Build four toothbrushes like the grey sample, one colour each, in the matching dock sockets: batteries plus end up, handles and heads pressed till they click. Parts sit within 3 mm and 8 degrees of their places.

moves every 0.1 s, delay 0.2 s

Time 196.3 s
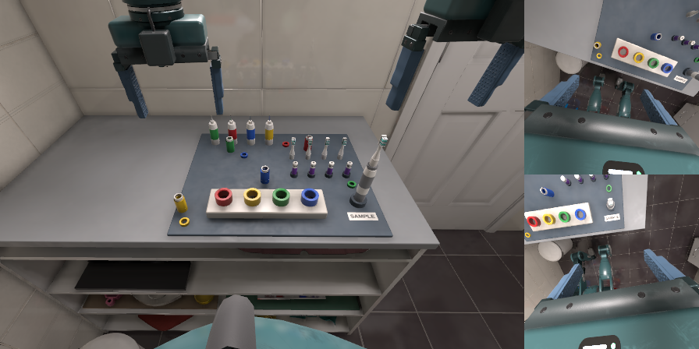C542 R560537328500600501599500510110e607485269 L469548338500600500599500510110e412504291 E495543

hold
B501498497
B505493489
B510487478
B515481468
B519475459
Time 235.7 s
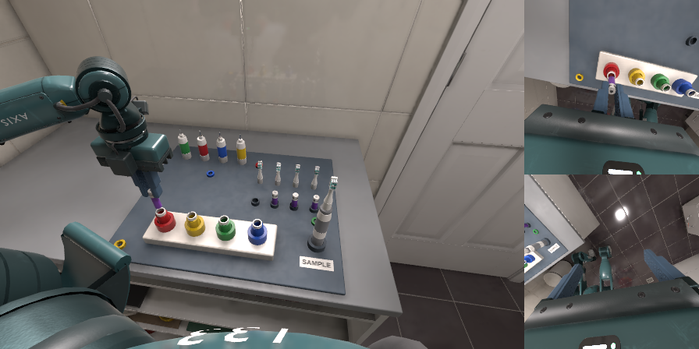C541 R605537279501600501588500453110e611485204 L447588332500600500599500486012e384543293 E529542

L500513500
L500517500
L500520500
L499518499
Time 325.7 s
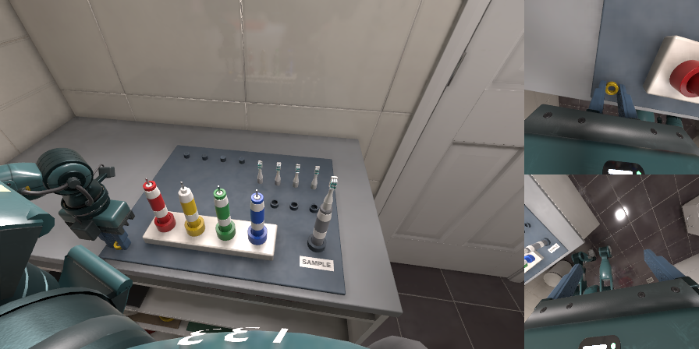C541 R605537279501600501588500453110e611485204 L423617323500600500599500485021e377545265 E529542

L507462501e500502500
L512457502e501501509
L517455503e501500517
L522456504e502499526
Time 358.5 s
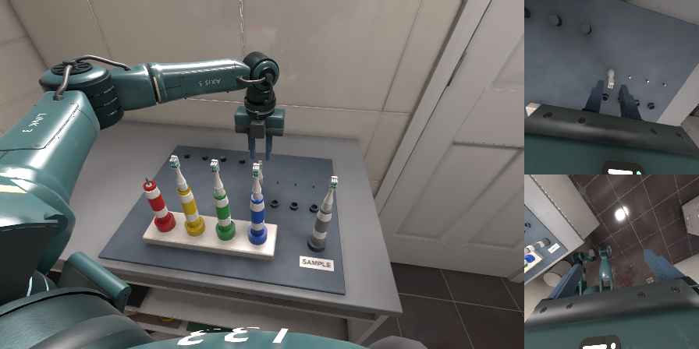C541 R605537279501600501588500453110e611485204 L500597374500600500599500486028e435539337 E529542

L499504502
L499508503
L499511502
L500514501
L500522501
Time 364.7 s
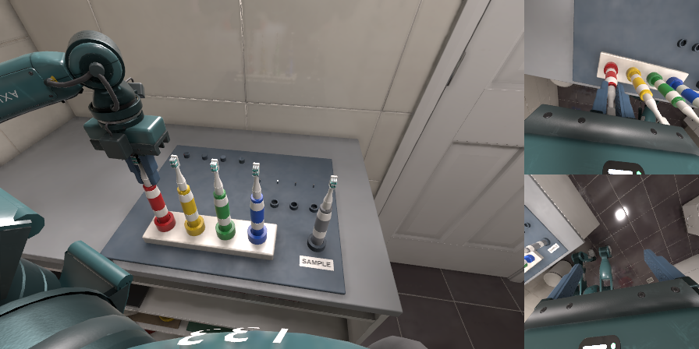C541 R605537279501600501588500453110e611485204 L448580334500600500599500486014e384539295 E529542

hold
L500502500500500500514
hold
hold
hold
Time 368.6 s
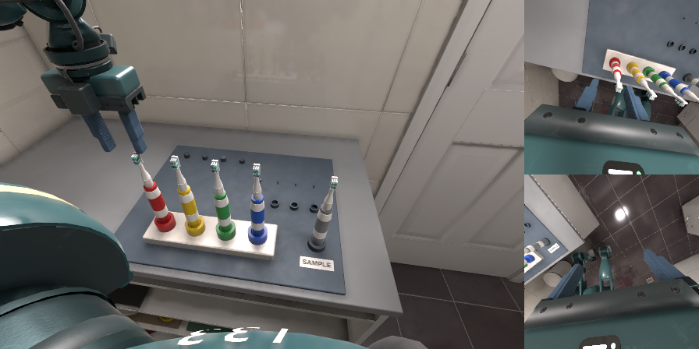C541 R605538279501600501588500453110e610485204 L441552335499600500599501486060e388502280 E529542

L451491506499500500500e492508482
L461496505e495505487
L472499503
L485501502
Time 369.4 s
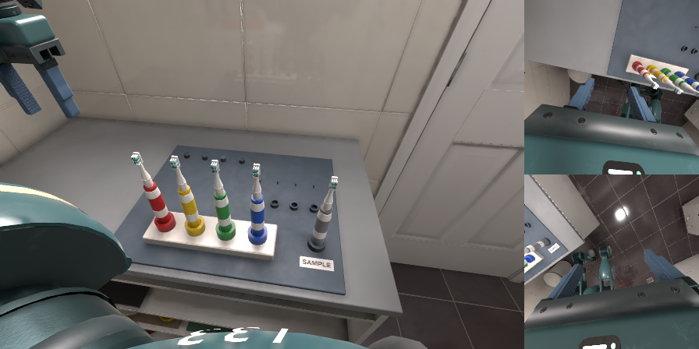C541 R605537279501600501588500453110e611485204 L418547338500600500599500486060e385505271 E529542

hold
hold
hold
hold
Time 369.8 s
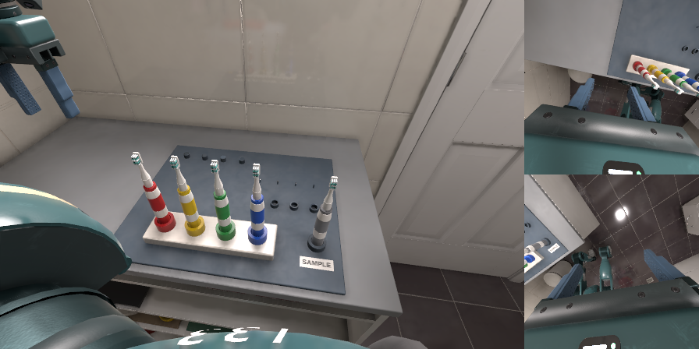C541 R605537279501600501588500453110e611485204 L418547338500600500599500486060e385505271 E529542

hold
hold
hold
hold
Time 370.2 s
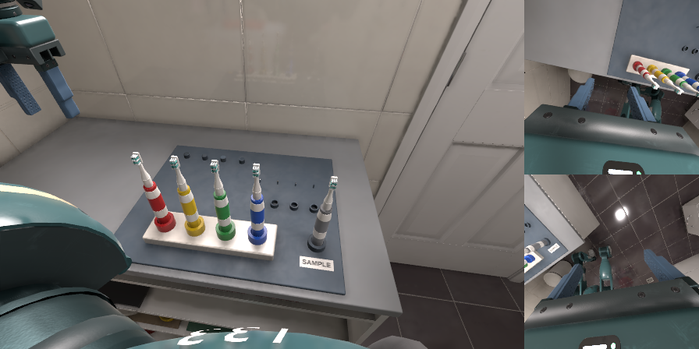C541 R605537279501600501588500453110e611485204 L418547338500600500599500486060e385505271 E529542

done
